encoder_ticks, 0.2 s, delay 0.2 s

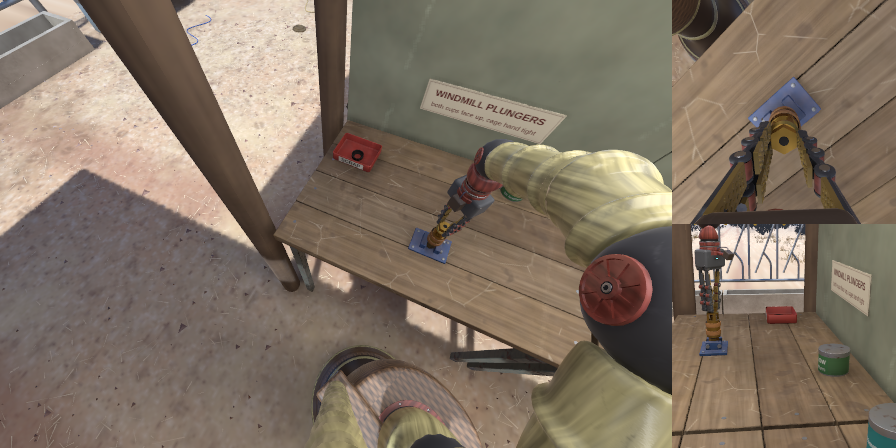R joints -33 10 27 93 0 51 -132, 496 304 1038, -1 0 -100, 25 97 -1, 30. Torso joints 243. Base. Camera 18 245 1715, 30 36 -88, 76 -65 0
1671,2164,2350,3102,2048,2625,544,30,243,0,0,2048

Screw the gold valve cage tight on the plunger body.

1671,2166,2349,3100,2047,2627,550,0,243,0,0,2048
